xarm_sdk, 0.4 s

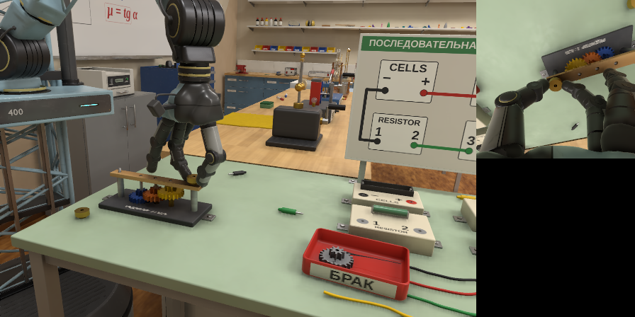R 744 63 914, -1 0 -100, -100 0 1, 22, tips 0 -24 175, 30 96 176, 0 21 178, -30 94 176. Camera 1235 -384 1148, -62 73 -29, 76 65 3
arm.set_servo_cartesian([743.6, 63.3, 914.2, 179.2, 0.2, -90.1])
arm.set_gripper_position(123)
arm.move_thumb(0.0, -23.9, 175.5)
arm.move_index(30.3, 96.1, 176.1)
arm.move_middle(0.0, 21.4, 178.1)
arm.move_ring(-30.3, 93.9, 176.0)

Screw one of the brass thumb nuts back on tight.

arm.set_servo_cartesian([743.6, 63.5, 913.2, 179.2, 0.0, -88.1])
arm.set_gripper_position(43)
arm.move_thumb(0.0, -21.9, 174.5)
arm.move_index(30.3, 95.7, 176.3)
arm.move_middle(0.0, 18.4, 177.1)
arm.move_ring(-30.3, 94.0, 176.0)
